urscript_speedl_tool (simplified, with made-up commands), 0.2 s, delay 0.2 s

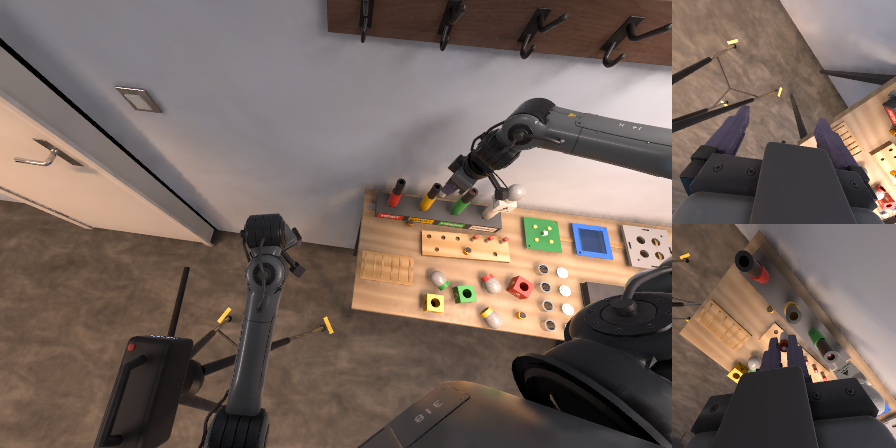R 320 707 385, -11 99 10, 65 0 76, 13. L -149 726 206, -6 99 10, 85 0 53, 94. Base. Camera 967, 0 93 36, 100 0 0

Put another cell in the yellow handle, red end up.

right: speedl(in_tool([0.020, 0.020, 0.017, 0.00, 0.00, 0.00]), a=5)
right: rq_move(227)
left: speedl(in_tool([0.000, 0.000, 0.000, 0.00, 0.00, 0.00]), a=5)
left: rq_move(0)
set_base([0.000, 0.000, 0.00])
